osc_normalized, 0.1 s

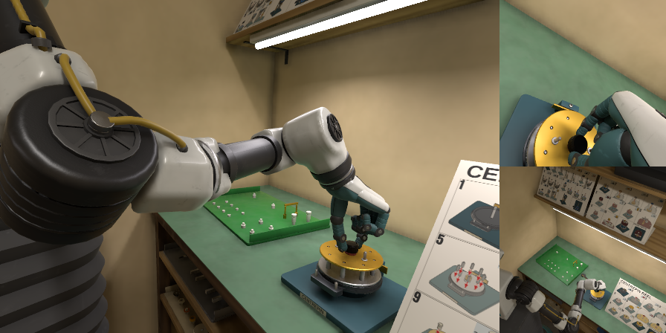R 426 -490 98, 0 0 -100, 86 -50 0, 10, tips 14 29 125, 17 64 125, 7 45 70, -10 42 62, -21 41 55. Base. Camera -58 -657 323, 74 64 -19, 66 -75 4

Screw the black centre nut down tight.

[0.000, 0.000, 0.000, 0.000, 0.000, 0.000, 0.78, -0.008, -0.045, 0.009, -0.006, 0.042, 0.011, 0.000, 0.000, 0.000, 0.000, 0.000, 0.000, 0.000, 0.000, 0.000, 0.000, 0.000, 0.000]
